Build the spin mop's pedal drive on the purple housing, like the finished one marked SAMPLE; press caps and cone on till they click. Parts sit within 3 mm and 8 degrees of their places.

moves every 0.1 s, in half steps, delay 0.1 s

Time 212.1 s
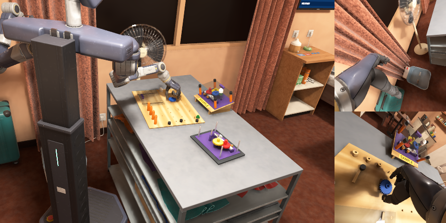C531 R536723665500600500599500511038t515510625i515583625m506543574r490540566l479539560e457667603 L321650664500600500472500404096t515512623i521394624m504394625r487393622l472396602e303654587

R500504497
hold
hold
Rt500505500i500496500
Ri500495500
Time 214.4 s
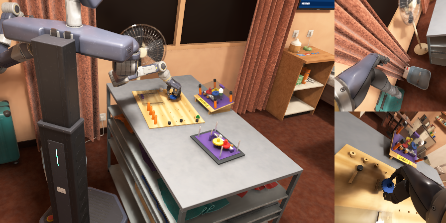C531 R539716660500600500599500511026t515518624i515574625m506544564r490541557l478541552e454666603 L321650664500600500472500404096t515512623i521394624m504394625r487393622l472396602e303654587

R548476410
R550484406m500501499r499501499l500501499e500510493
R549486407
R547486408
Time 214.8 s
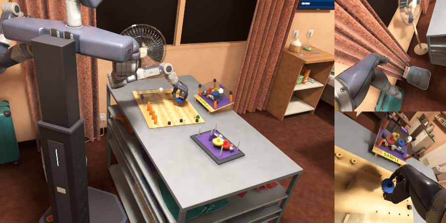C531 R549712641500600500599500511027t515518624i515574625m506545563r490542556l478542551e454669601 L321650664500600500472500404096t515512623i521394624m504394625r487393622l472396602e303654587

R549486407
R549484407
R549484407
R549486407
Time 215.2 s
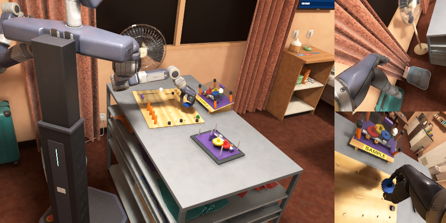C531 R559709621500600500599500511027t515518624i515574625m506545563r490542556l478542551e459672600 L321650664500600500472500404096t515512623i521394624m504394625r487393622l472396602e303654587

R549486407e541502502
R550486409e546500506
R550486409
R547486408
